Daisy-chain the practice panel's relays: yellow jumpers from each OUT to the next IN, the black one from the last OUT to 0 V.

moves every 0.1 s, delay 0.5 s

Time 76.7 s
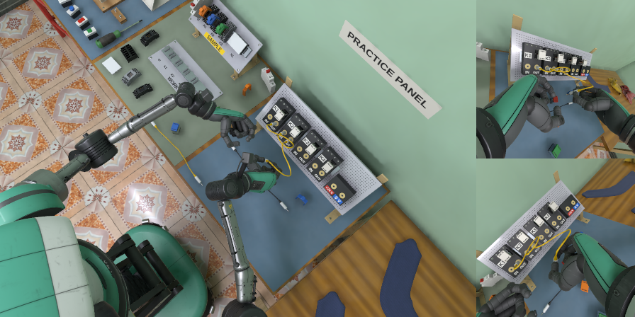C573 R515741322517560578590523463000t517535606i519556608m507544564r490542558l478541553e498730214 L499736337533544417415475453011t517472606i518434608m506457574r490460566l478461559e390741334

R512499500504505484500
R513500501504504484500
R513501502503504484500
R513503507503504486500
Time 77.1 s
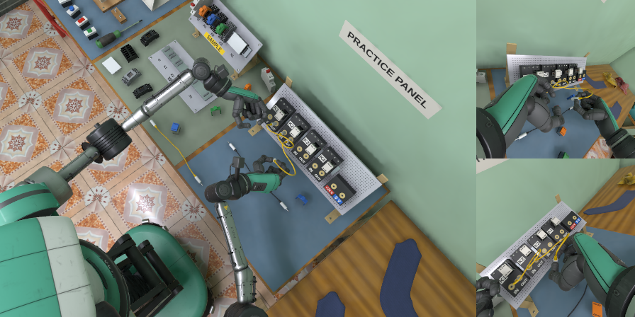C573 R522740322536549580591502458000t517535606i519556608m507544564r490542558l478541553e498730214 L507728345523547415410476463011t517472606i518434608m506457574r490460566l478461559e405724333

R513505513503504488500
R513507516503503489500e487510518
R513508517502502490500e486510519
R510506513501502493500e489507515
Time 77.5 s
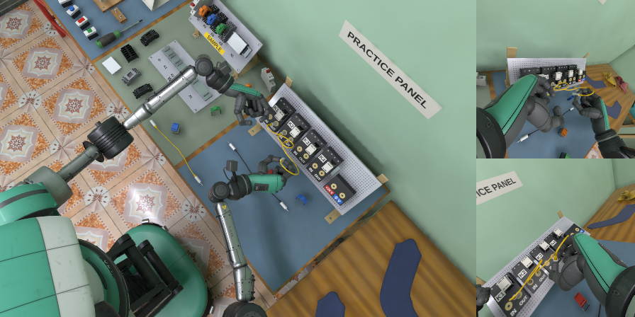C573 R528739323551535579586483452000t517535606i519556608m507544564r490542558l478541553e497732215 L507728345523547415410477463011t517472606i518434608m506457574r490460566l478461559e406723333

R506504508501501496500e492505510
hold
hold
hold
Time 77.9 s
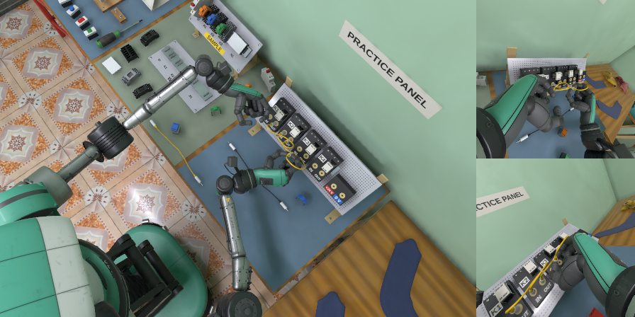C573 R535742329559522577580471447000t517535606i519556608m507544564r490542558l478541553e492735222 L507728345523547415410477462011t517472606i518434608m506457574r490460566l478461559e405723333

hold
R502501500500501500500
R503503501499501500500
R503505501499501500500
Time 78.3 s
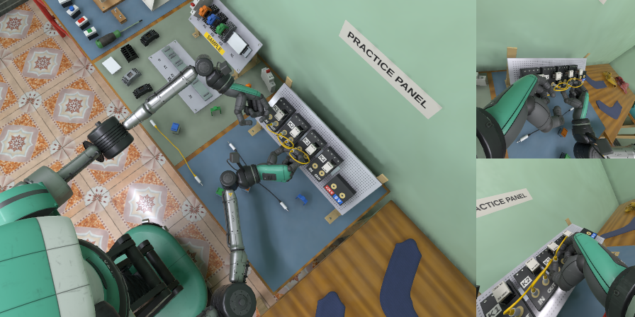C573 R536743331561519577578469446000t517535606i519556608m507544564r490542558l478541553e490736225 L507728345523547415410477462011t517472606i518434608m506457574r490460566l478461559e405723333

R503505501499501500500
R503505501
R503504501
R502503502
R502502502
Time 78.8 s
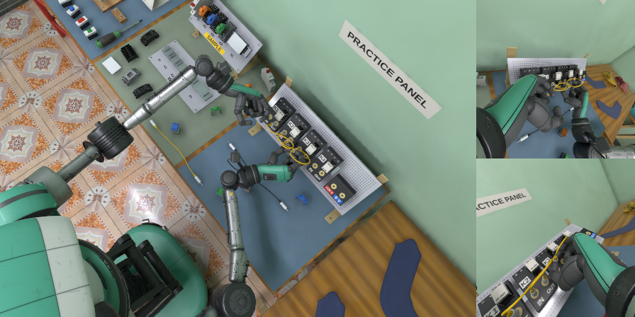C573 R537744331562520576578468446000t517535606i519556608m507544564r490542558l478541553e490736226 L507728345523547415410476462011t517472606i518434608m506457574r490460566l478461559e405723333

hold
hold
hold
R501501500t501510495i502490494m500500501r500500501
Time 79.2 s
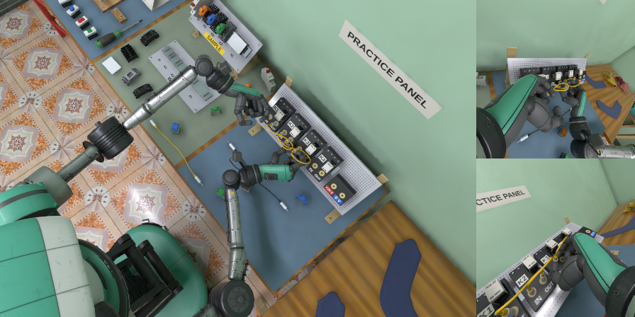C573 R539746332562520576577468445000t517535606i519556608m507544564r490542558l478541553e489737227 L507728345523547415410477462011t517472606i518434608m506457574r490460566l478461559e405723333

Rt502518490i504483488
R501502501t503524484i505477482r499500500
R502503501m500500499r499501499l500501499
R503504502m500501498r500501498
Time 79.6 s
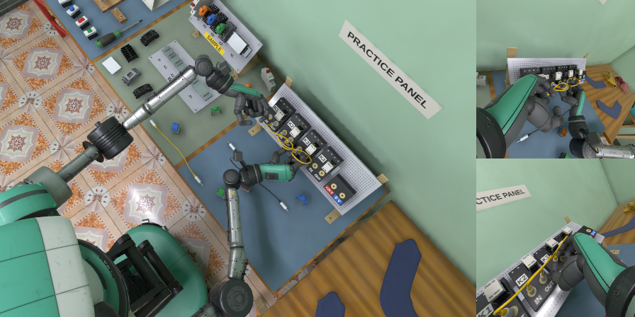C573 R539747332562520576577468445000t517535606i519556608m507544564r490542558l478541553e489737227 L507728345523547415410477462011t517472606i518434608m506457574r490460566l478461559e405723333

R504505503t503525484
R505506503l500500499
R506506503
R505507503
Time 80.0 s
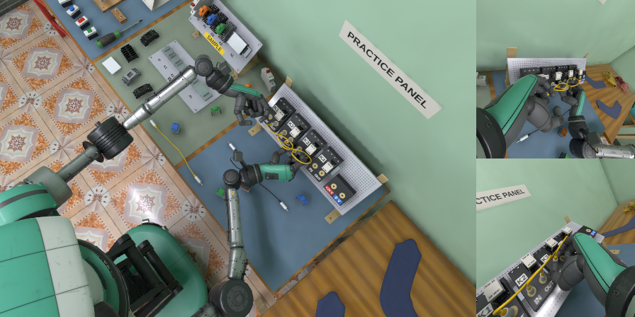C573 R539747332562520576577468445000t518535606i519555608m507544565r490542558l478541553e489737227 L507728345523547415410477462011t517472606i518434608m506457574r490460566l478461559e405723333

R506508503
R506508504
R506508504
hold
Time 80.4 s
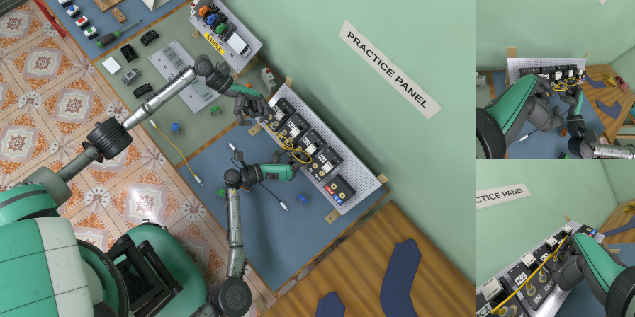C573 R539748333562520576577468445000t518535606i519556608m507545563r490543556l478542551e488737228 L507728345523547415410477462011t517472606i518434608m506457574r490460566l478461559e405723333

R504504503
L501500501
hold
hold
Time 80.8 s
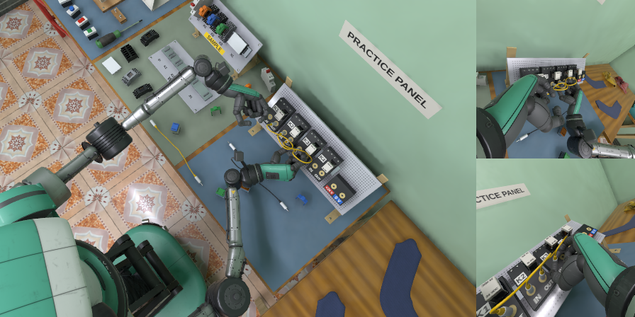C573 R540749333562520576577468445000t518536606i519555608m507545563r490543556l478542551e487737229 L506728345523547415410477462011t517472606i518434608m506457574r490460566l478461559e405723333

hold
R503501504
hold
hold
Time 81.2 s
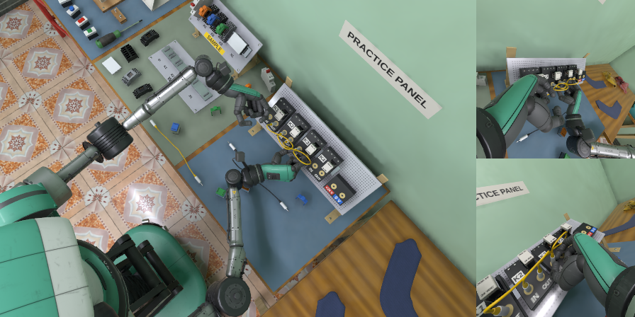C573 R540750333562520576577468445000t516536606i519555608m507545563r490543556l478542551e487737229 L507728345523547415410477462011t517472606i518434608m506457574r490460566l478461559e405723333

hold
hold
hold
hold
R503501504
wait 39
R502499503
R501498502t505520487i505480485m500500499r500501499
R500498502t504516491i503483489
Rt504513493i503486492
Rt504511494i503488493
Rt503510495i502489494
Rt503509495i502491494
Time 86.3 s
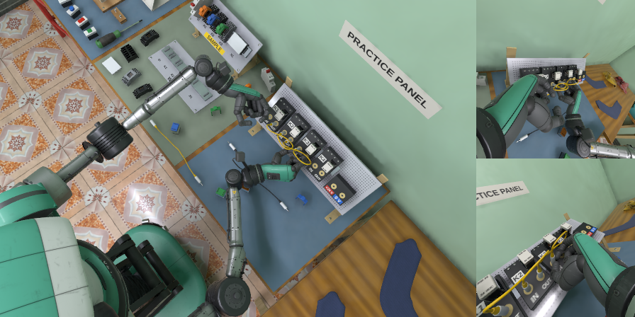C573 R540750333562520576577468445000t516536606i519555608m507545563r490543556l478542551e487737228 L507728345523547415410477462011t517472606i518434608m506457574r490460566l478461559e405723333

Rt503508496i502492495
hold
Rt503507497 Le504504496
Ri501492496
